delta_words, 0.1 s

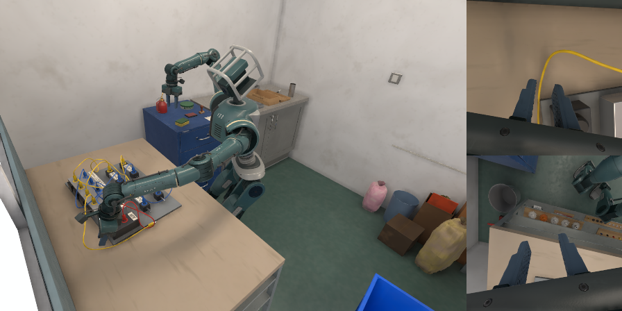R -324 554 1432, -3 100 -1, 94 2 -34, 40. L -407 750 593, -32 94 -7, -47 -9 88, 24. Base. Camera 817, 4 52 85, 100 -8 0

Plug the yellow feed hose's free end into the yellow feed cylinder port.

R right 0 L down 18 near 1 tipnear 1 ccw 3 B500500500
